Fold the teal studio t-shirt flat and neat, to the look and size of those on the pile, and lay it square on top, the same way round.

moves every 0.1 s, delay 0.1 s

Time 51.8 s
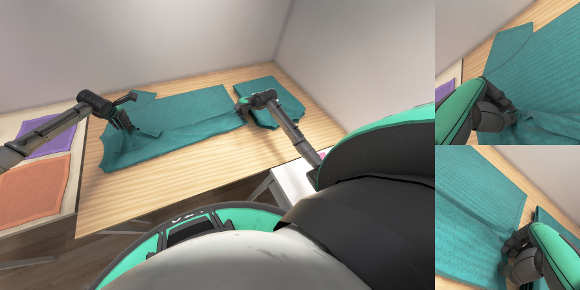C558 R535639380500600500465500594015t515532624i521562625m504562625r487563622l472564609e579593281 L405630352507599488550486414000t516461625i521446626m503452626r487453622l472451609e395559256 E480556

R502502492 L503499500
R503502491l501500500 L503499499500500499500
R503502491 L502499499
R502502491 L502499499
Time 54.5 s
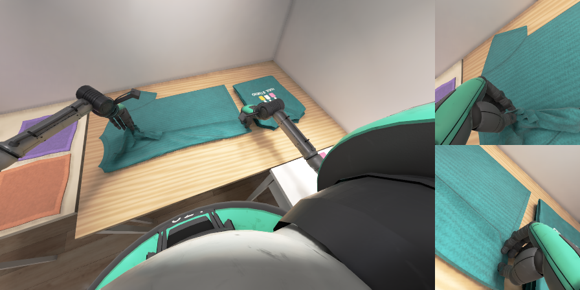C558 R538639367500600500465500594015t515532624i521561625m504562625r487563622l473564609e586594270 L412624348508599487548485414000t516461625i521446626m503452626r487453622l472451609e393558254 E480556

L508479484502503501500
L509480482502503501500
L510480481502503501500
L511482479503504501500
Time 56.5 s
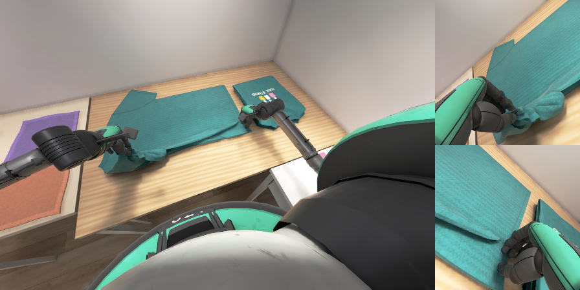C558 R538639367500600500466500594015t515532625i521563625m504562625r487563622l473564609e586594270 L429606309500600500535500406000t516461625i521446626m503452626r487453622l472451609e379549224 E480556

hold
Rt500498500
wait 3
Rm500501500
hold
Rt500499500
L501500499
L502501495
L503503492
L503503490
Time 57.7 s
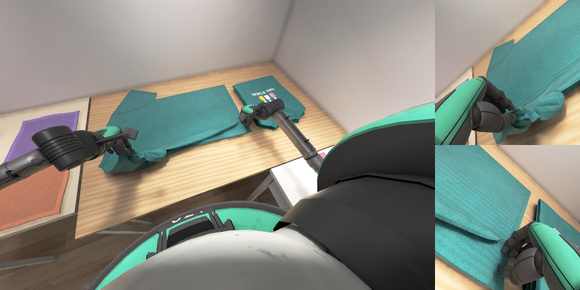C558 R538639367500600500466500594015t515532624i521562625m504562625r487563622l473564609e586594270 L429606309500600500535500406000t516461625i521446626m503452626r487453622l472451609e379549223 E480556

L504503490
Rt499499500 L504503491
L503503492
L503502493
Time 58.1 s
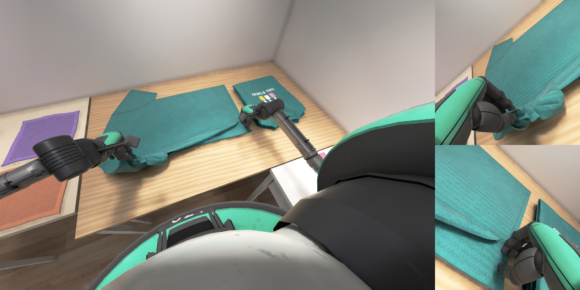C558 R538639367500600500466500594015t515532624i521562625m504562625r487563622l473564609e586594270 L431608305500600500535500406000t516461625i521446626m503452626r487453622l472451609e378549221 E480556

L502502494
Rm501500500
L501501499
Rt500499500 L500500502499500500500
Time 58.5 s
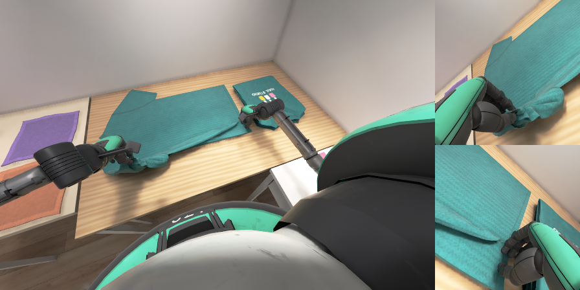C558 R538639367500600500466500594015t515532624i521562625m504562625r487563622l473564609e586594270 L431609302500600500535500406000t516461625i521446626m503452626r487453622l472451609e378549220 E480556

Rm500500501 L498499506
L496498511499500500500
Rm499500501 L494497515498500499500
L493496519
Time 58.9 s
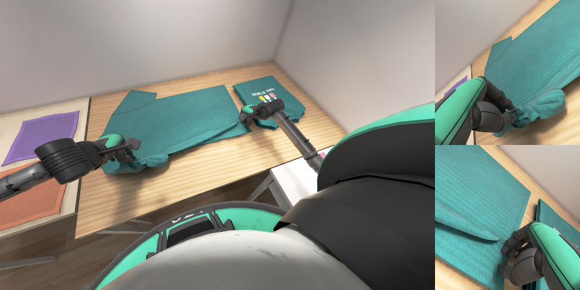C558 R538639367500600500466500594015t515532624i521562625m505562625r487563622l473564609e586594270 L431609304500600499535499406000t516461625i521446626m503452626r487453622l472451609e379549221 E480556

L492496522499500499500
L492497523499500500500e502499516
L492497524499500500500
Rt500499501 L492498523498499500500
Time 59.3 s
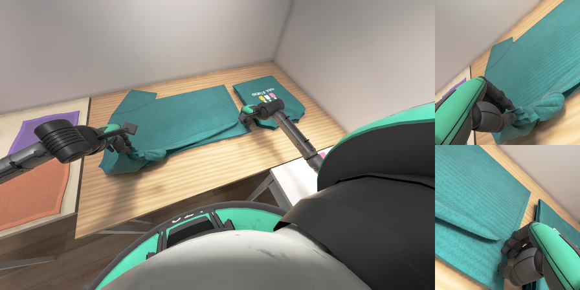C558 R538639367500600500465500594015t515531624i521562625m504561626r487563622l473564609e586594270 L428607313502600497535496406000t516461625i521446626m503452626r487453622l472451609e379549226 E480556

Rm500501500 L492500522498499499500
L492503522498498499500
L492505522498498499500
Rt500499500 L492508523498497499500
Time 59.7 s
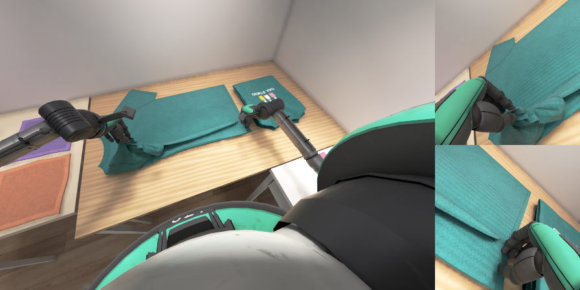C558 R538639367500600500465500594015t515532625i521562625m504562625r487563622l473564609e586594270 L424607322503600494536493407000t516461625i521446626m503452626r487453622l472451609e381550233 E480556

L492510523498497499500
L492512523498497499500
L492513522498497499500
L493513520498497499500
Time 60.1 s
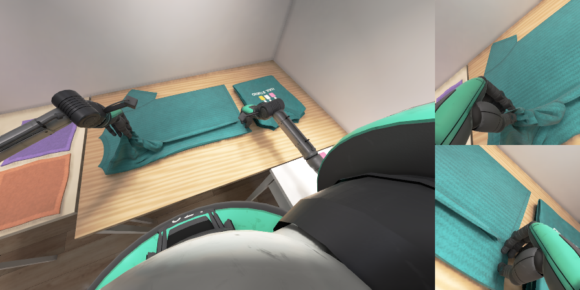C558 R538639367500600500465500594015t515532624i521562625m504562625r487563622l473564609e586594270 L421611331505599490540489409000t516461625i521446626m503452626r487453622l472451609e384553240 E480556

L493513517498498499500
L494513515498498499500e508502514
L494513514498497499500
L495512513498497499500
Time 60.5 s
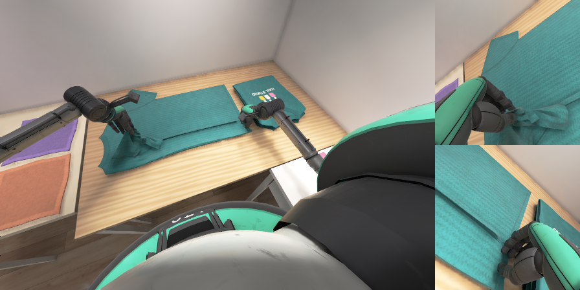C558 R538639367500600500466500594015t515532624i521562625m504562625r487563622l473564609e586594270 L418617338507599487542485411000t516461625i521446626m503452626r487453622l472451609e387555246 E480556

L495514511497497499500
L495513511497498499500
L496513510498498499500
L497513509498498499500
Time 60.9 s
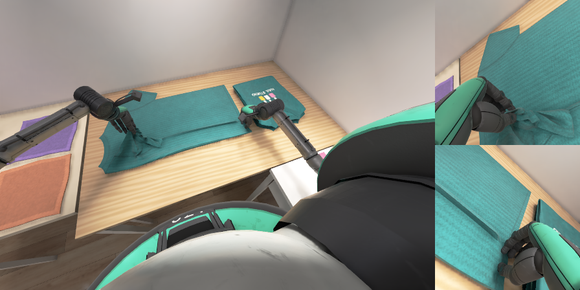C558 R538639367500600500465500594015t515532624i521562625m504562625r487563622l473564609e586594270 L416623343509598483546481413000t516461625i521446626m503452626r487453622l472451609e391557251 E480556

L497513507498498499500
L497511507498498499500
L497511506499498499500
L498510505499498499500
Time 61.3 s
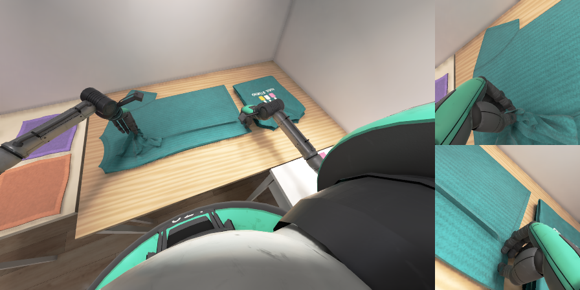C558 R538639367500600500465500594015t515532624i521562625m504562625r487563622l473564609e586594270 L415628346511597480548477415000t516461625i521446626m503452626r487453622l472451609e394559255 E480556

L498509503
hold
Ri500500501
Rt500499500
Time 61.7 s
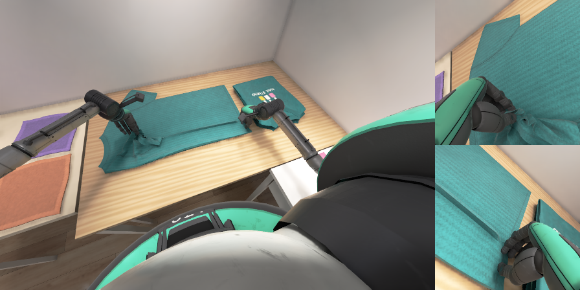C558 R538639367500600500465500594015t515532624i521562625m504562625r487563622l473564609e586594270 L414632347512597480549476416000t516461625i521446626m503452626r487453622l472451609e396560256 E480556

Rt500499500 L500500501
Rt500499500
Rt500500501
Rt500500501i500501499
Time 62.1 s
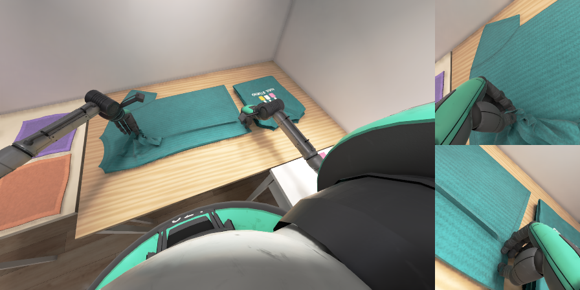C558 R538639367500600500465500594015t515532624i521561626m504562625r487563622l473564609e586594270 L414632348512597480549476416000t516461625i521446626m503452626r487453622l472451609e396560256 E480556

L499501501499501500500
Rt500500499 L498502502499503500500
L497503503499505500500
L496504503500506500500
Rt500499500 L496504504500506500500
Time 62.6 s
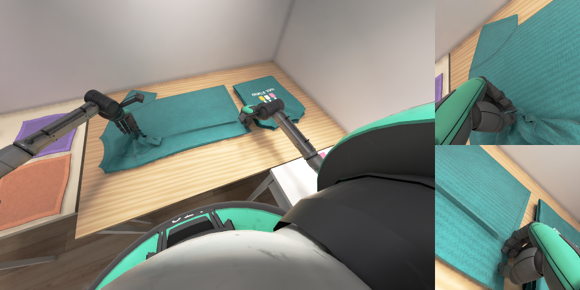C558 R538639367500600500465500594015t515532624i521562625m504562625r487563622l473564609e586594270 L413632348512597478546475415000t516461625i521446626m503452626r487453622l472451609e396560257 E480556

L495505504499507500500
Rt500501500r500496500l500497500 L496504504499507499500
Rt501506499i500497500m500498500r500495500l500495500 L495504504500506500500
Rt501510497i500495499m500497499r500495500 L497503503500504500500
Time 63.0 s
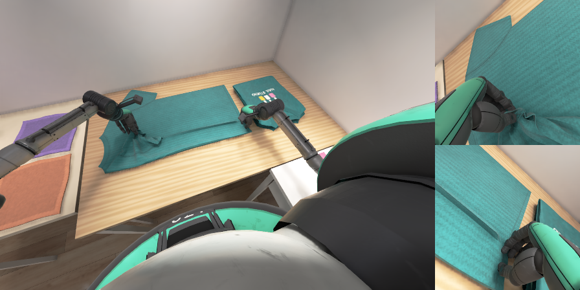C558 R538639367500600500465500594015t515532624i521562625m504562625r487562622l473564609e586594270 L411634350510597476537474411000t516461625i521446626m503452626r487453622l472451609e398560258 E480556

Rl500497500
Rt500504499r500498500l500498500
Rt500498501i499500500
Rt499496502m500500501
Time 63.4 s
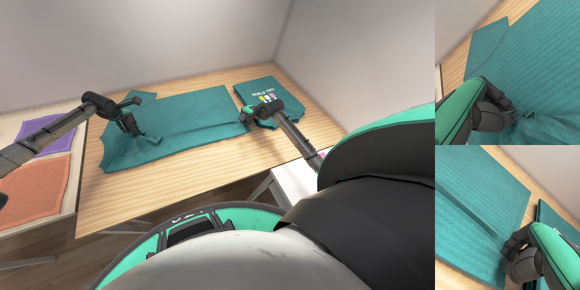C558 R538639367500600500465500594004t516540622i521558624m504559624r487557622l473558609e586594270 L410635350509597476534474410000t516461625i521446626m503452626r487453622l472451609e398561258 E480556

R500500499t499494502i500503501m500502501r500502500l500502501 L500500500500501500500t501484494i499509497m501502498r500497500l499497501
R500498500t499488502i501509501m500508501r500509500l499510501 Lt500502498i500494500m501488500r499486501l497486502
R500496500t500483502i501514501m500513501r500513500l499516500 L500500500500502500500t499521500i500480500m500473501r499474502l499474501
R500494500t500483500i500514500m500514500r500516500l500512500 L500500501500502500500t499525500i500476499m500474501r500474501l501473499
R500493500t500488500i500511500m500511500r500512500l501509499 L499501501500502500500t499524500i500480499m501483499r501484499
